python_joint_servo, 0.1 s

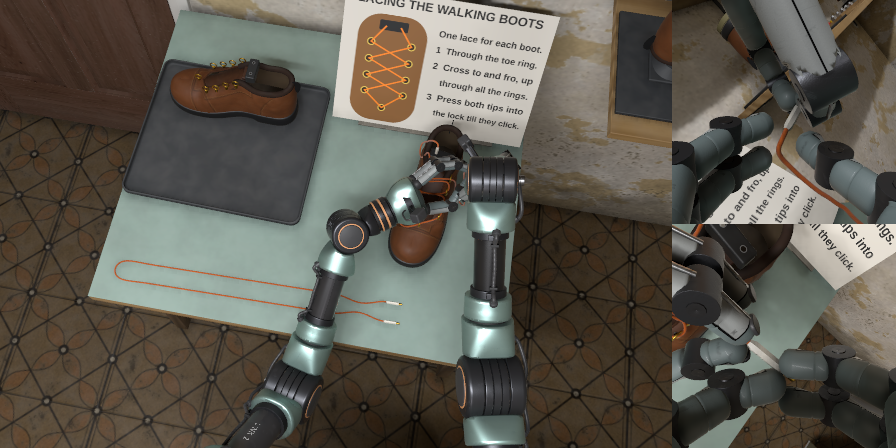R joints 87 -20 37 -13 -98 52, 749 -45 991, 47 -4 -88, 70 -60 40, 0, tips 0 -8 129, 12 6 130, -12 4 129. L joints 40 -10 82 60 -49 -8, 742 -2 988, 68 -72 12, -45 -55 -71, 14, tips 0 16 146, 12 -14 147, -12 -15 147. Torso joints 489. Base. Camera 147 57 2144, 35 11 -93, 31 -95 1
right.servo_j([1.512, -0.350, 0.645, -0.222, -1.704, 0.914])
right.gripper.move(0.000)
right.move_thumb(0.000, -0.008, 0.129)
right.move_index(0.012, 0.006, 0.130)
right.move_middle(-0.012, 0.004, 0.129)
left.servo_j([0.705, -0.181, 1.428, 1.044, -0.849, -0.147])
left.gripper.move(0.014)
left.move_thumb(0.000, 0.016, 0.146)
left.move_index(0.012, -0.014, 0.147)
left.move_middle(-0.012, -0.015, 0.147)
torso.move(0.489)
base.move(0.000, 0.000, 0.000)

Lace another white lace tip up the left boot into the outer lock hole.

right.servo_j([1.511, -0.350, 0.646, -0.221, -1.704, 0.914])
right.gripper.move(0.001)
right.move_thumb(0.000, -0.005, 0.127)
right.move_index(0.012, 0.003, 0.128)
right.move_middle(-0.012, 0.003, 0.129)
left.servo_j([0.717, -0.187, 1.407, 1.042, -0.842, -0.155])
left.gripper.move(0.013)
left.move_index(0.012, -0.015, 0.147)
